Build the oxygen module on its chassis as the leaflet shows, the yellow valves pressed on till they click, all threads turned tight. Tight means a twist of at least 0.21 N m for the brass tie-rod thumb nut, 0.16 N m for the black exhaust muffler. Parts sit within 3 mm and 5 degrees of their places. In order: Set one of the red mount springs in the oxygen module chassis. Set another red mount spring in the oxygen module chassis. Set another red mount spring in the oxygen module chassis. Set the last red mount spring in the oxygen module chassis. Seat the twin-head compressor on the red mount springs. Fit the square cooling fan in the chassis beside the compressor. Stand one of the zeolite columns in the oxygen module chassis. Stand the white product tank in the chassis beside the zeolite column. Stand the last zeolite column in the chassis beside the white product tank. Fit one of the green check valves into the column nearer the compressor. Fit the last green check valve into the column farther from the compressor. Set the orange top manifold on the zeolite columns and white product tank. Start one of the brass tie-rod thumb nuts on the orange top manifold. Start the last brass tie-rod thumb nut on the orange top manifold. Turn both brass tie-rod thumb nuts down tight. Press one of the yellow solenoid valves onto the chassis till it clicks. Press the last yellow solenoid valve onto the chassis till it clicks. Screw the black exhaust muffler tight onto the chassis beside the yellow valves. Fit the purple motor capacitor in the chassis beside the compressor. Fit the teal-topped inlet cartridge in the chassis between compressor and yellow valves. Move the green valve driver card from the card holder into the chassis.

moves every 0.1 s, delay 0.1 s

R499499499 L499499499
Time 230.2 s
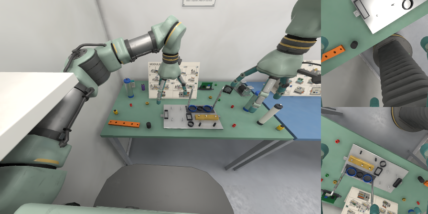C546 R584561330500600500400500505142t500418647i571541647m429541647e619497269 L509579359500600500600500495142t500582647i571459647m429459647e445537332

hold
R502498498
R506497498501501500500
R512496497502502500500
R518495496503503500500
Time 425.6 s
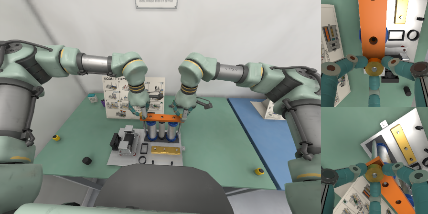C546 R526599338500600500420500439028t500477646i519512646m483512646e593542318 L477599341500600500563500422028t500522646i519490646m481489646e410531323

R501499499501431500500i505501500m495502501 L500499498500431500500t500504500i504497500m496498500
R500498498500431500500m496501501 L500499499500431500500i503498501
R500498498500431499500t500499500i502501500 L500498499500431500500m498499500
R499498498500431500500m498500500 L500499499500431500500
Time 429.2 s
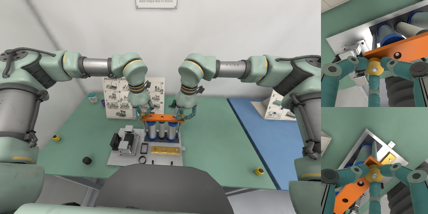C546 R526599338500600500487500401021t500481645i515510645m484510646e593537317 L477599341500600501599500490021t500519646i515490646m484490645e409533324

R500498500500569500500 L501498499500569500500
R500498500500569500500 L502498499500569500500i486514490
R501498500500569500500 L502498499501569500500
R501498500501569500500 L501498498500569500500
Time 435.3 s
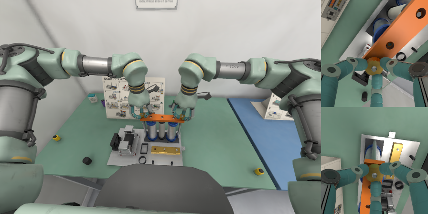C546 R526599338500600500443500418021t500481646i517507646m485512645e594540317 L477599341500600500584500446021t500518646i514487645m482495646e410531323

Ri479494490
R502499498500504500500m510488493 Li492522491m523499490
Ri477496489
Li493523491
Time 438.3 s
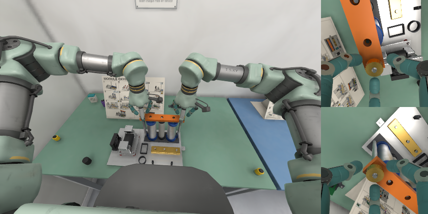C546 R526599338500600500402500480043t500471646i526514647m475515646e593545318 L477599340500600500522500403043t500530647i525485647m474485647e410527322

R501486499 L500487499
R504475497500501500500 L497477498501499500500i501500500
R518475489500505500500 L482476498501495500500
R535484480500508500500 L465483497500490500500
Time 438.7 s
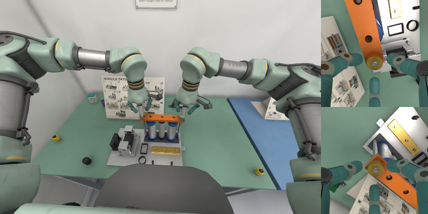C546 R528593337500600500402500482043t500471646i526514647m474515646e595540316 L475593340500600501524501403043t500530647i526485647m474485647e408524320

R548500475500511500500 L451497497500487500500
R552511473500511500500 L445510497500485500500
R553518473500511500500 L442518497500485500500
R553519473500511500500 L441521497499485500500
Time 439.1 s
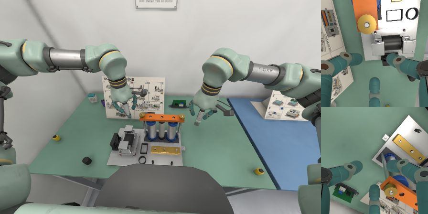C546 R547595328499600501400499496043t500471646i526514647m474515646e613544305 L456595340501600501542500409043t500530647i526485647m474485647e391527311

R553519473499511499500 L442520497500486500500
R553519473499512499500 L442520497500486501500
R553519473500512499500 L442520497500486501500
R553520473500511500500 L442520497500485501500
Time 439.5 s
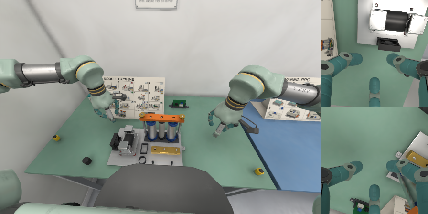C546 R567603318500600500401500511043t500471646i526514647m474515646e630549287 L434603340501600500558500418043t500530647i526485647m474485647e376534299

R553520473500511500500 L442520498500485500500
R553520473499511500500 L443520498500485500500
R553519473500511500500 L442520498500486500500
R553519473500511499500 L442521497500486501500
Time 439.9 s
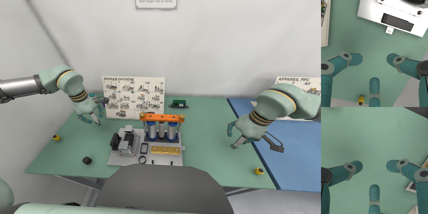C546 R587611309499600500403499525043t500471646i526514647m474515646e641553263 L412611339501600500573499431043t500530647i526485647m474485647e366541286

R553519473500511499500 L442521497500485501500
R552520473500511499500 L443520497500485501500
R552523474500512500500 L442520498500485501500
R549527475500512500500 L442520498500486500500
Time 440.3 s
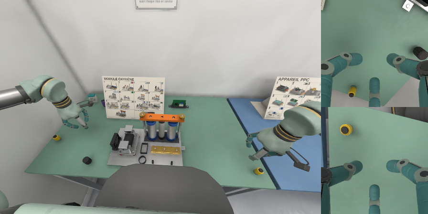C546 R607619299500600500408500539043t500471646i526514647m474515646e645553240 L390619339500600500584500446043t500530647i526485647m474485647e361547276

R544533478500511500500 L442520498500486500500
R536538482500510499500 L442520498501486500500
R524538488500509499500 L442520498501485501500
R514533493500507500500 L442520498500485501500
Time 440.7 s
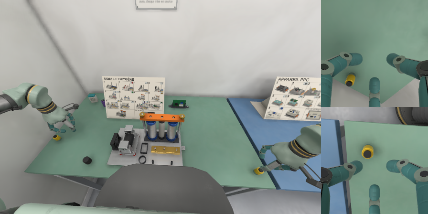C546 R621633293500600500414500552043t500471646i526514647m474515646e645552230 L368628339501600500593499463043t500530647i526485647m474485647e359551271

R506520497500504500500 L443520498500486501500
L443520498500486500500
L446518498501486500500
L452516498501488501500e505504515
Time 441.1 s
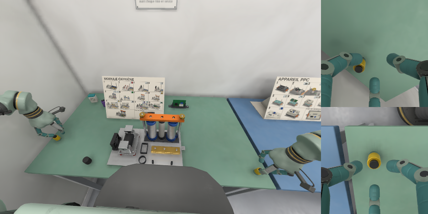C546 R622638292500600500416500555043t500471646i526514647m474515646e645553230 L347636338501600500598499481043t500530647i526485647m474485647e359553273

L470509498501492501500
L487503499
hold
hold
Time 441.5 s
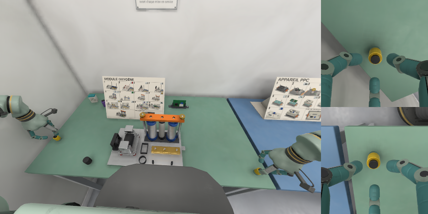C546 R623638292500600500416500555043t500471646i526514647m474515646e645553230 L339639338501600501599500488043t500530647i526485647m474485647e360554275

hold
R501505498 L501497498500488500500
R501512497 L500497498499475500500
R501521498501501500500 L500497498499467500500
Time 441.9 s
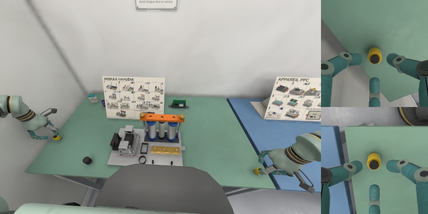C546 R623640291500600500416500555043t500471646i526514647m474515646e645553231 L339638338500600500600500502043t500530647i526485647m474485647e360554275

R501526499t500504500i495498499m503498500 L500497498499467501500
R501523499m504498500 L500497498500478501500
R501515499t500504500i495497500m504498500
Rt500504500i496498500m504498500 L501498498500497500500
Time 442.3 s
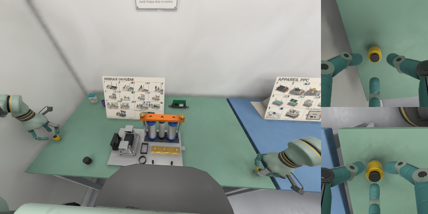C546 R623649291500600500417500555035t500475646i521512646m478513646e645555234 L339638337500600500595500532043t500530647i526485647m474485647e360554275

R500501499t500504500i496498500m504498500
Rt500504500i496498500m504498500 L500499499500500500500
Rt500504500i496498500m504497500
Rt500504500i496497500m504497500
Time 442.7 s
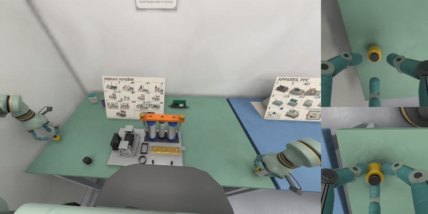C546 R623649291500600501417499555025t500479646i517510647m482511647e646555234 L339638337500600500594500533043t500530647i526485647m474485647e360554275

Rt500499500i500499500m502499500 L501498499
Rt500512494i484490491m516491491
Rt500526485i469482476m531482477
Rt500534477i460478463m539478464
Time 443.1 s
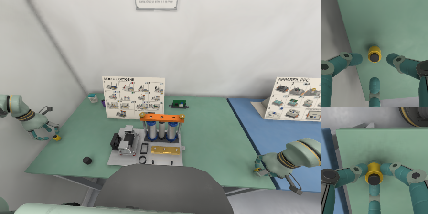C546 R623649291500600501417499555020t500481646i516508646m484509646e645555234 L339638337500600500595500533043t500530647i526485647m474485647e360554275

R500497499i461479464
R499489499500498500500i462479465m537477465
R495479500500496500500t500531479
R482474503500492500500
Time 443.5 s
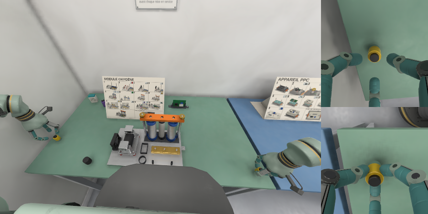C546 R622646291500600501416500553019t500482645i515509645m485510645e645554233 L339638337500600500595500533043t500530647i526485647m474485647e360554275

R467475506500488500500
R453481510500484500500
R445487512500482500500
R441491513500482500500
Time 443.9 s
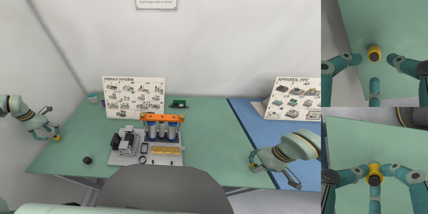C546 R607639295500600501407500537019t500482645i515509645m485510645e645556241 L339638338500600500595500533043t500530647i526485647m474485647e360554275

R441493512500482500500e493512555
R441493512500482500500e488509562
R441493512500482500500
R441493512500482500500
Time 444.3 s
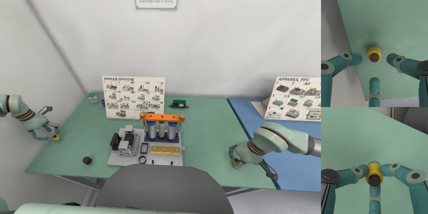C546 R584636300500600501401500514019t500482645i515509645m485510645e641560262 L339637337500600500595500533043t500530647i526485647m474485647e360554274

R441494512500482500500
R441494512500482501500
R441494512500482501500
R442493512500482501500e453504562
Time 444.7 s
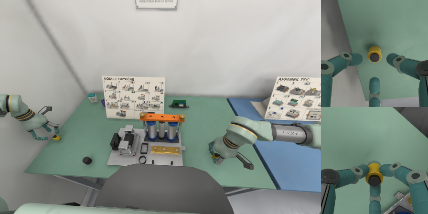C546 R562634305500600500400500491019t500482645i515509645m485510645e629564287 L339638337500600500595500533043t500530647i526485647m474485647e360554274

R442493512500482500500e448500560
R442493511500482500500
R441494511500482501500
R441494512500482501500
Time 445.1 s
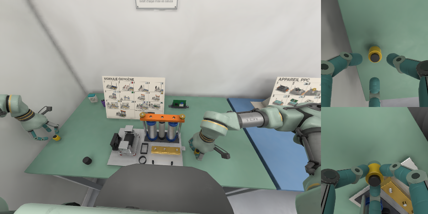C546 R540632310500600500405500467019t500482645i515509645m485510645e610564308 L339638337500600500595500533043t500530647i526485647m474485647e360554274

R442493512500482501500
R442493512500482500500t500531480i461479465m537475465
R444495512501482500500
R450501510501484501500
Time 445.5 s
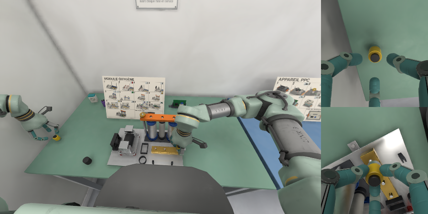C546 R518630315501600500416501446019t500482645i515509645m484509645e587564321 L339638337500600500595500533043t500530647i526485647m474485647e360554274

R460507508500486501500
R474514505500490501500
R487516502500493500500
R496512500
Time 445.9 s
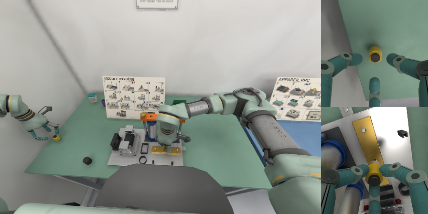C546 R506635317500600500425500434019t500482645i515509645m484509645e576566324 L340638337500600500595500533043t500530647i526485647m474485647e361554274

hold
R501500499
hold
hold
R501501498500500501500 L501504498
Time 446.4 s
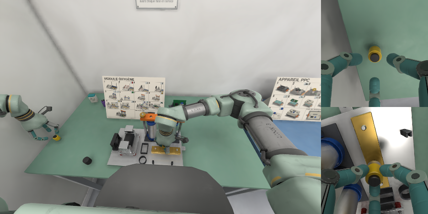C546 R506636317500600500425500434019t500482645i515509645m484509645e575567324 L339638337500600500595500533043t500530647i526485647m474485647e361554274

R502503498500500502500 L501511498
R502503498 L502521498
R502502499 L502525499t500495500i496502500m504502500
R501503499 L501522499t500494500m505503500
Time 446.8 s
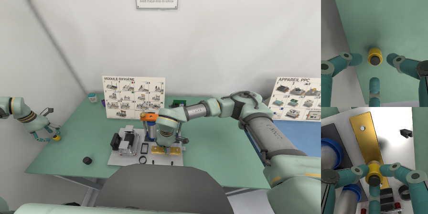C546 R506638317498600500425499434019t500482645i515509645m484509645e576568324 L339643337500600499595500533043t500530647i526485647m474485647e361557276

R501505499 L501514499t500494500i496502500m505503500
R501507499 L501505498501500500500t500494500i496502500m505503500
R501508499 Lt500494500i496502500m505503500
R501512499e498504500 Lt500494500i496502500m505503500
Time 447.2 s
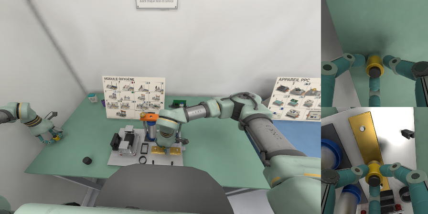C546 R506639317498600500425499434019t500482645i514509645m484509645e576570323 L340649337500600500595500533029t500521647i521488647m481489647e362558277

R501514499e497508499 Lt500494500i496502500m505503500
R501517499t500531479i463478466m538478465e498509499 L501499500t500499499i498501500m501501499
R501519499e498512498 Lt500486493i483510491m518510490
R501515499e498511498 Lt500473483i469518477m532519475
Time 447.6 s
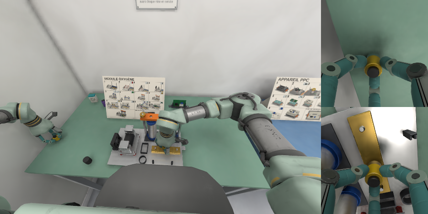C546 R506641318498600501425499434019t500482644i515509644m485509645e576570324 L339649337500600500594500533023t500518647i519489647m483490647e362558278

Lt500465475i460523463m541524461
R501511499 Lt500471481i465520472m535521470
R501507499 Lt500476486i471518479m530518477
R501504499
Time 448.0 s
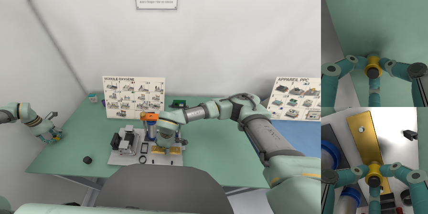C546 R506641318498600501425499434019t500482644i515508644m485509644e576570324 L339649338500600500594500533020t500516646i517489646m484491646e362559279

R501501499
R501501499
R501501499
hold
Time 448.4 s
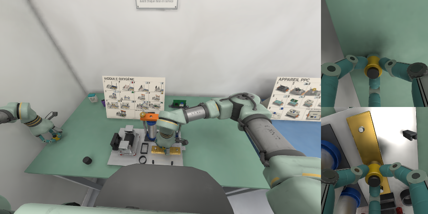C546 R506641317499600500425499434019t500482644i515508645m485509645e576570323 L340649337500600500595500533020t500516646i517489646m484491646e362558277

hold
R501499499
R501497499
hold
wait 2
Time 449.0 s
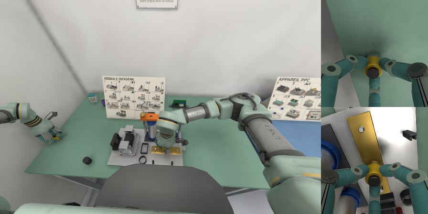C546 R506641317499600500425499434019t500482644i515509645m485509645e576570323 L340649337500600500595500533020t500516646i517489646m484491646e362558277

Rt500525486i469482477m531482477 L503487498500501500500
R501497499t500509496i488493494m512493494 L507476497500503500500
Rt500499500i501500500m499500500 L520467496500508500500
R501496499t500498500i501501500m499501500 L535466494500512500500
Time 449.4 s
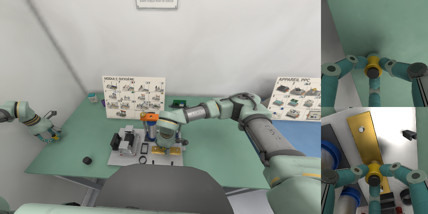C546 R506641317499600500425499434021t500481645i515509646m484510646e576570323 L341644336500600500595500530020t500516646i517489646m484491646e361555273

R501487499t500497499i502501499m498501499 L549470493500515500500t500473483i468521474m534519473
R501476499t500497499i502501499m498501499 L557474492500517500500t500470480i465523469m537521468
R504464497 L561478492500517500500t500467477i462524465m540522463
R509457494t500498501i504502501m497502501 L562479491500517499500
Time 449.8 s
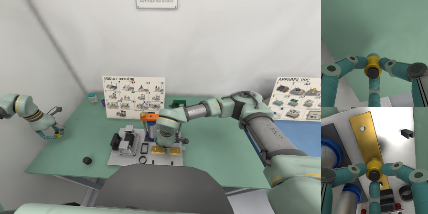C546 R506635317498600500425499434027t500477644i518510645m481511645e577565324 L359634334500600500599500511019t500516646i517490646m485491646e358553266

R522460487t500498502i504503501m496502501 L562479491500517499500
R535470480t500497502i504503501 L563480491499518500500
R547486477500500499500i503502501 L563479492500518500500
R553499480m498501501 L563479491500518500500
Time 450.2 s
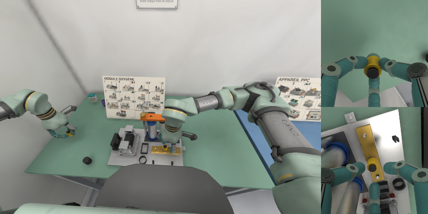C546 R515622312498600500425499434035t500474646i522513646m478513646e588557321 L382627332500600500599500488019t500516646i517490646m485491646e359551267

R555506492t500499500 L562479491500517499500e509486523
R554508505t500499500 L562480491499517499500e511482529
R552508519 L561480492499517499500
R548508527 L561481491500517500500
